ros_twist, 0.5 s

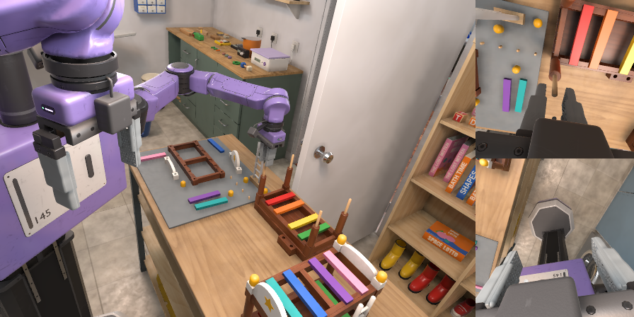R 348 -90 544, 0 0 -100, 0 -100 0, 94. L 375 555 223, 0 0 -100, 84 -54 0, 24. Base. Camera 624 -317 793, -32 78 -54, 90 43 10

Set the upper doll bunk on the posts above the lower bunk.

right_twist: {linear: {x: 0.000, y: 0.000, z: 0.000}, angular: {x: 0.00, y: 0.00, z: 0.00}}
right_gripper: {position: 0.094}
left_twist: {linear: {x: -0.001, y: 0.000, z: 0.040}, angular: {x: 0.00, y: 0.00, z: 0.00}}
left_gripper: {position: 0.024}
cmd_vel: {linear: {x: 0.000, y: 0.000}, angular: {z: 0.000}}
